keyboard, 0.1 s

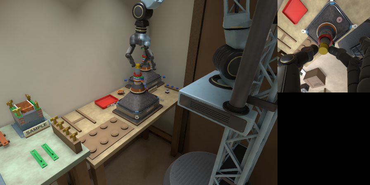R -8 338 964, -10 100 0, 100 10 1, 24, tips 0 -26 176, 30 95 176, 0 21 176, -30 94 176. Camera 646, 0 48 88, 100 1 0

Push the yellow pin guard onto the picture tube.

> z13 index 0 2 -1 middle 0 3 1 ring 0 1 -1
